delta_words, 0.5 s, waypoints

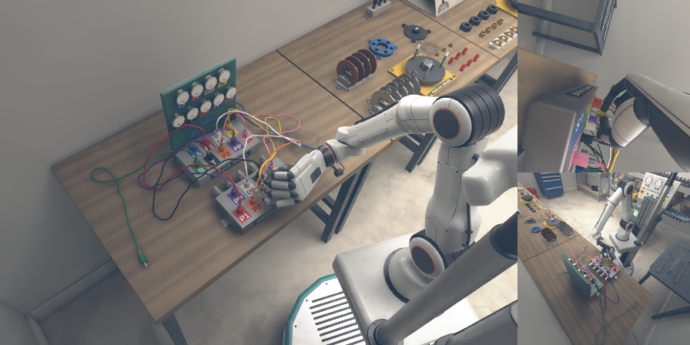R 52 974 631, -91 38 14, -19 -10 -98, 0, tips 21 51 155, 28 80 157, 9 64 89, -14 62 79, -32 60 71. Base. Camera 1059, 4 82 57, 100 -5 0

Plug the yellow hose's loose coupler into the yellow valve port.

R right 1 down 7 near 1 tipnear 1 tipleft 1 close 1t501511495i501486491m500500499r500500500l500501500 B500500500
